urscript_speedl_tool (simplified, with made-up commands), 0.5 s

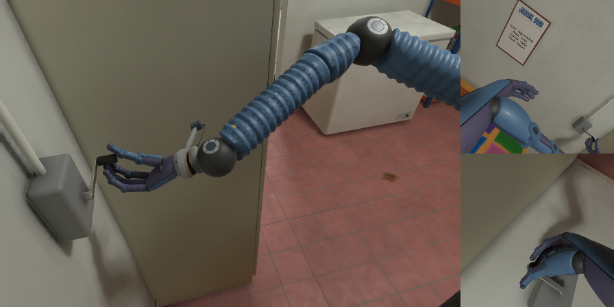R -270 439 471, -92 -38 4, -38 92 -7, 38, tips 15 15 145, 23 68 142, 6 68 142, -10 69 138. L 328 224 -64, -74 19 65, 66 -3 75, 116, tips 15 27 139, 23 -111 142, 6 -111 142, -11 -111 137. Camera 1662, -1 68 74, 100 2 0

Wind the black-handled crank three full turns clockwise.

right: speedl(in_tool([-0.002, 0.003, 0.002, -0.01, -0.16, -0.38]), a=5)
right: rq_move(171)
right: set_thumb([0.000, 0.000, 0.000])
right: set_index([0.000, 0.000, 0.000])
right: set_middle([0.000, 0.000, 0.000])
right: set_ring([0.000, 0.000, 0.000])
left: speedl(in_tool([0.001, 0.002, 0.001, 0.00, 0.00, 0.00]), a=5)
left: rq_move(0)
left: set_thumb([0.000, 0.000, 0.000])
left: set_index([0.000, 0.000, 0.000])
left: set_middle([0.000, 0.000, 0.000])
left: set_ring([0.000, 0.000, 0.000])
